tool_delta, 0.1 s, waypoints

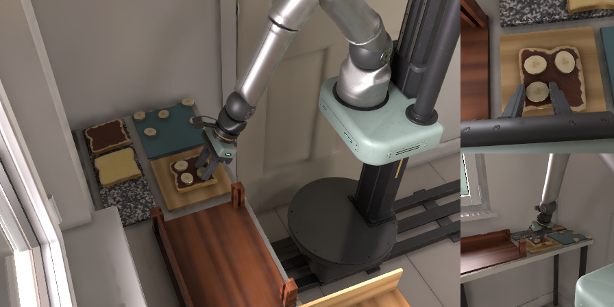R -82 1066 972, -46 87 -18, -36 0 93, 38. Base. Camera 1118, -1 72 70, 100 1 0

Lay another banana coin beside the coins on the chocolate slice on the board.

R499501506500500500507 B500500500
